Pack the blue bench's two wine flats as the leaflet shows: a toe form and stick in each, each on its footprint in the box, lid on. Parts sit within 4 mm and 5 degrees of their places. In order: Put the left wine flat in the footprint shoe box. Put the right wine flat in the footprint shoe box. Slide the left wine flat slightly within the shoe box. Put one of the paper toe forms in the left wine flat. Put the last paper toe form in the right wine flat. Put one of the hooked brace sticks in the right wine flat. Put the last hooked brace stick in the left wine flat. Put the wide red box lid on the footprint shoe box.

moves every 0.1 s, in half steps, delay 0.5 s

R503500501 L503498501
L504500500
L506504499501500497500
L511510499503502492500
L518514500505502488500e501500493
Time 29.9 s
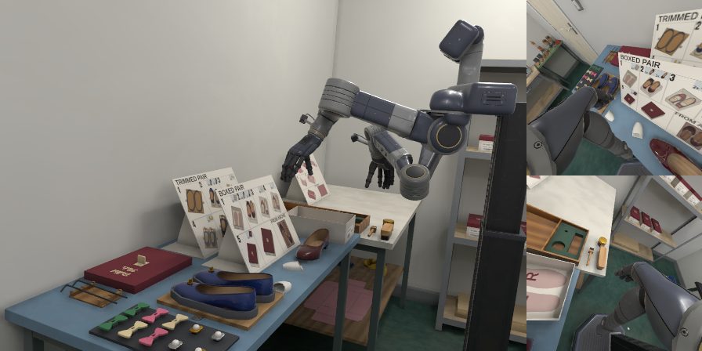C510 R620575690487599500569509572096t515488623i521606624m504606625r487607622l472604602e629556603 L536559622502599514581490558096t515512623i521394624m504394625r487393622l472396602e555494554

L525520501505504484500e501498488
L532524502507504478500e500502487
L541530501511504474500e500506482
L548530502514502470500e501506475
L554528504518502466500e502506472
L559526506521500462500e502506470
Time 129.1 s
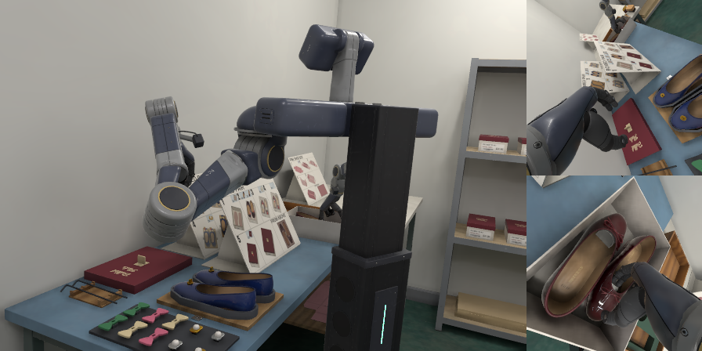C510 R589626724545589505417539539058t515510624i524584626m507583625r490541566l478539559e619540649 L448561550477597512457501410058t515490624i524417626m507417625r490460566l479461560e462556462

hold
R501498498
hold
hold
hold
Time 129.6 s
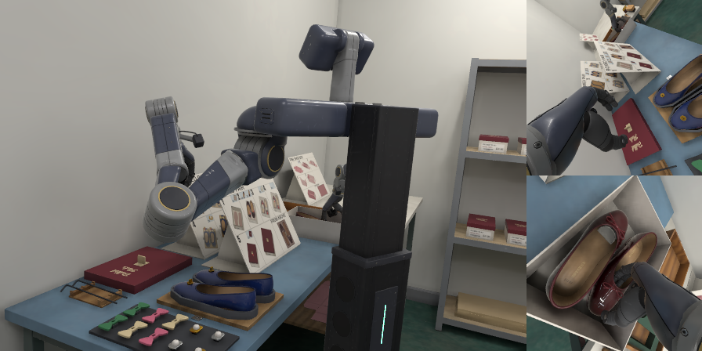C510 R592626723545589505417539539058t515510624i524584626m507583625r490541566l478539559e621540649 L448561550477597512457501410058t515490624i524417626m507417625r490460566l479461560e462556462

R496496500 L480516490502500497500t500491500i500508500m500508500e500538516
R489492503 L456536481503502495500t500488500i500512500m500512500e500576535
R474480508 L430554473501502494500t500488500i500512500m500512500e505578538
R464462514 L413566467t500490500i500513500m500512500e511552525
R461432514 L406574463495500504500t499491500i500508500m500510500e512530512
R468408511 L408578459495500509500t499491500i500506500m500505500e508520510
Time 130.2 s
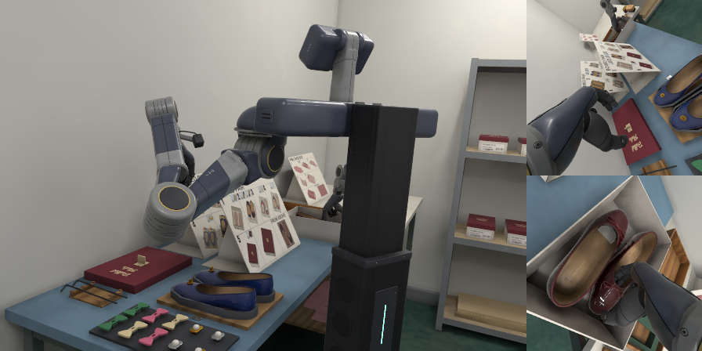C510 R592626723544589505417539539058t515510624i524584626m507583625r490541566l478539559e621540648 L448561549477597512457501410058t515490624i524417626m507417625r490460566l479461560e462556462

R474392508 L411584461503502495500t500497500i500504500m500504500e499516513
R481394505 L415588463511504478500t500499500i500501500m499500500
R480426507 L423588468516506470500t501497499i500504499m500503499r500500499l500500499
R476460509 L436584474518506466500t500498500i500501500m500501500r500500501l501500500e460490528
R480482507 L445584479516504470500t500497499i500503499r500500499l500500499e457484530
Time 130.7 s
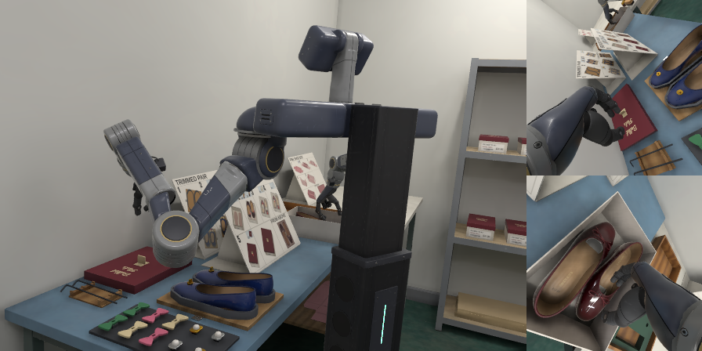C510 R584615727545589505417540539058t515510624i524584626m507583625r490541566l478539559e617536651 L426578542479597512456502410024t515473624i524434626m507435625r490460566l479461560e465572470

R493490503 L451586480512502477500t500498500m500501500r500500498l500499498e456488539
L460586481510500483500t500500501i500499500m500500501r500500501l500500501e453490544
L470572484506500490500r500500501l500500501e460490544
L478554489502500497500t500501500m500499500
L490528494
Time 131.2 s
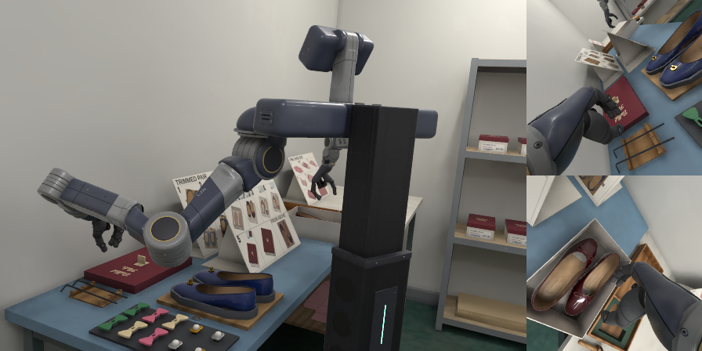C510 R578595729545589505417539539058t515510624i524584626m507583625r490541566l478539559e613526652 L406602535504597524455524414016t515469624i524438625m506438625r490460566l479461559e460574476

L498508496
hold
hold
hold
hold
